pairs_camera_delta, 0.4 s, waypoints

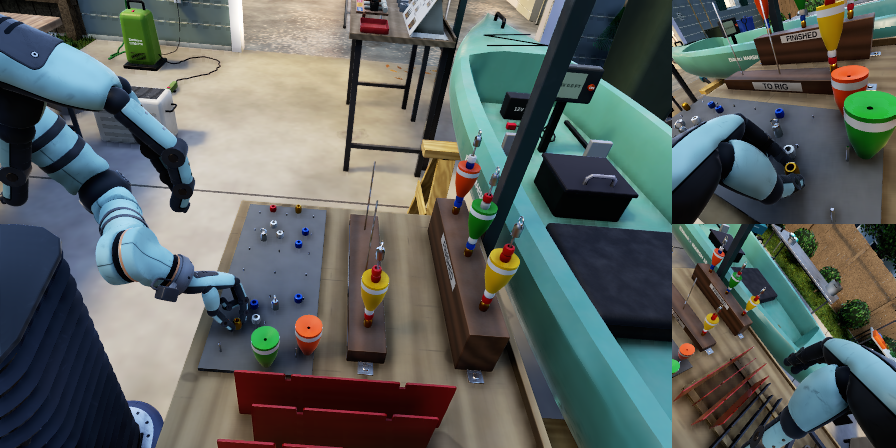R -153 -22 279, -8 77 63, 99 -3 16, 81, tips 13 -10 103, 18 89 104, 3 90 105. L -167 163 722, 30 90 30, -67 43 -60, 2, tips 13 -29 104, 13 -51 105, 5 -37 58. Base. Camera 616, 7 -77 -63

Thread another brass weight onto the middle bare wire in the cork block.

R: position x=+0 y=+0 z=+0 rotation rx=+0.0 ry=+0.0 rz=-0.1 | L: position x=+40 y=-53 z=-13 rotation rx=-0.1 ry=+0.1 rz=+0.1 grip=-2 thumb thumb_x=+1 thumb_y=-10 thumb_z=-3 index index_x=+2 index_y=+8 index_z=-3 middle middle_x=+0 middle_y=+0 middle_z=-3 | base forward=+0 left=+0 turn_left=+0.0
